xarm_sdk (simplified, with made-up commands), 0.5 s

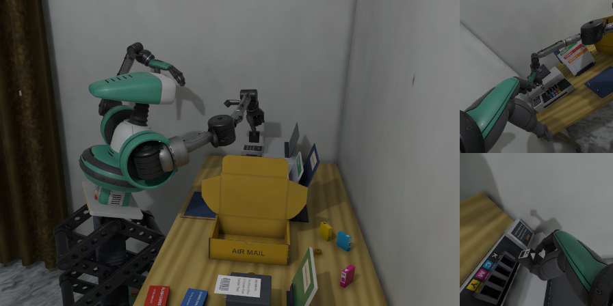R 669 139 986, 18 -11 -98, 53 85 0, 9, tips 15 30 124, 16 64 125, 6 45 63, -10 42 56, -22 42 51. L 309 287 1189, 25 -17 -95, -79 53 -31, 96, tips 15 12 123, 21 -106 124, 4 -106 125, -13 -107 122, -28 -104 102. Base. Camera -223 -1515 1534, 40 86 -33, 91 -41 3
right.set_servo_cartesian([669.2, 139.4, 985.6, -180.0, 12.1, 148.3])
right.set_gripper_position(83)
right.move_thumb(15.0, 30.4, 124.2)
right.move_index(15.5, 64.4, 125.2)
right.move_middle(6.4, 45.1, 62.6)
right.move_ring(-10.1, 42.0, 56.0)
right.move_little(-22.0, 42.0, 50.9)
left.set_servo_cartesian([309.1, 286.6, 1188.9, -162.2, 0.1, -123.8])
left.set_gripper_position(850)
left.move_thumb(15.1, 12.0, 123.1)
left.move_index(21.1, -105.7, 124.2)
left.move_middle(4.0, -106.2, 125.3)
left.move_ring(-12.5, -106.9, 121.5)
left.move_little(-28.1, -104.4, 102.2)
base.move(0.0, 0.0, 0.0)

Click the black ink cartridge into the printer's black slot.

right.set_servo_cartesian([668.3, 140.7, 941.3, -179.7, 12.1, 148.7])
right.set_gripper_position(0)
right.move_thumb(15.9, 42.0, 121.1)
right.move_index(16.2, 53.9, 122.1)
right.move_ring(-10.2, 42.2, 55.9)
right.move_little(-21.6, 42.0, 50.8)
left.set_servo_cartesian([308.7, 286.2, 1189.0, -162.2, 0.1, -123.8])
base.move(-0.1, 0.0, 0.0)
